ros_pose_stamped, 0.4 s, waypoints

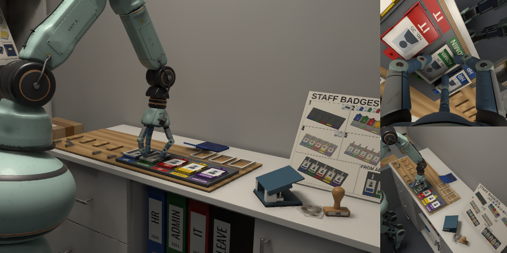R 358 -101 51, -17 0 -99, -43 90 7, 51, tips 0 -35 146, 27 16 145, -28 21 146. Base. Camera -708 -1054 477, 78 58 -23, 60 -80 2
pose: {position: {x: 0.3575, y: -0.1006, z: 0.0506}, orientation: {x: 0.221, y: -0.972, z: -0.018, w: 0.084}}
gripper: {position: 0.0512}
thumb: {thumb_x: 0.0000, thumb_y: -0.0348, thumb_z: 0.1457}
index: {index_x: 0.0271, index_y: 0.0159, index_z: 0.1455}
middle: {middle_x: -0.0276, middle_y: 0.0208, middle_z: 0.1459}
base: {forward: 0.0000, left: 0.0000, turn_left: 0.000}

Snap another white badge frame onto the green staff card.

pose: {position: {x: 0.3577, y: -0.1007, z: 0.0496}, orientation: {x: 0.221, y: -0.971, z: -0.019, w: 0.085}}
gripper: {position: 0.0666}
thumb: {thumb_x: 0.0000, thumb_y: -0.0413, thumb_z: 0.1464}
index: {index_x: 0.0357, index_y: 0.0209, index_z: 0.1464}
middle: {middle_x: -0.0355, middle_y: 0.0205, middle_z: 0.1467}
base: {forward: 0.0001, left: -0.0001, turn_left: 0.000}
